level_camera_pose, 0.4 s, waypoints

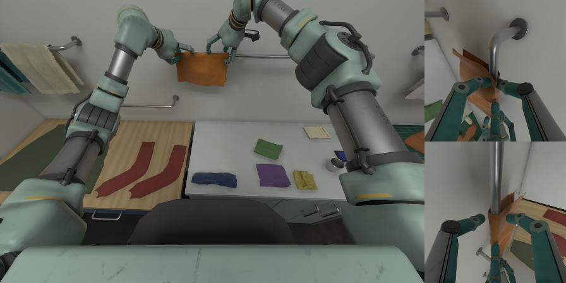R 43 242 663, -24 80 54, -50 38 -78, 60, tips 0 -29 148, 27 15 147, -47 27 147. L -138 240 663, 29 55 78, -47 -63 62, 35, tips 0 6 145, 12 -10 146, -47 -27 147. Base. Head 0 52. Camera 1132, 0 79 62, 100 0 0
R511561416476580554450538422060t500500500i500500500m500500500 L466560416529555578453437562035t500500500i500500500m500500500 B500500500 E500500

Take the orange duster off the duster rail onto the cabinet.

R511561416476580554450538422048t500511500i493496500m499500500 L466561416529555578453437562020t500492496i495507497
